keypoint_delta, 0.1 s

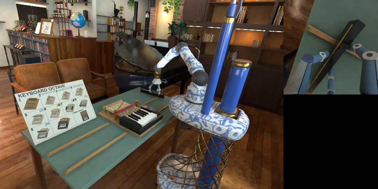R 195 598 1537, 4 100 -2, -61 1 -79, 67, tips 0 -14 147, 48 28 146, -48 29 147. Base. Camera 650, 3 38 92, 100 -8 0

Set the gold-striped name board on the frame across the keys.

R500500500486500482514500518t500509498i487493500m512492500 B500500500
